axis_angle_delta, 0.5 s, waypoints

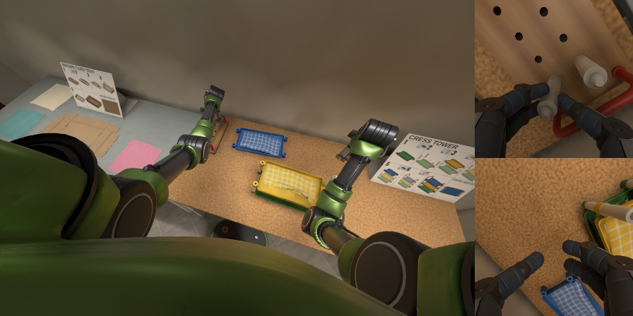R 536 -371 251, 0 0 -100, -86 50 0, 21, tips 0 -20 145, 12 18 146, -12 18 147. L 735 297 92, -6 -5 -100, 76 65 -8, 8, tips 0 11 144, 12 -13 146, -12 -16 146. Base. Camera 98 14 870, 45 10 -89, 22 -97 0

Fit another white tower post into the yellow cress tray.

right position: 0.0 0.0 0.0; gripper: 2.1; thumb: 0.0 0.0 0.0; index: 0.0 0.0 0.0; middle: 0.0 0.1 0.0
left position: 0.0 0.0 1.6; gripper: 0.0; thumb: 0.0 -2.1 -1.1; index: 0.0 1.5 -0.7; middle: 0.0 2.1 -0.9
base: 0.0 0.0 0.0
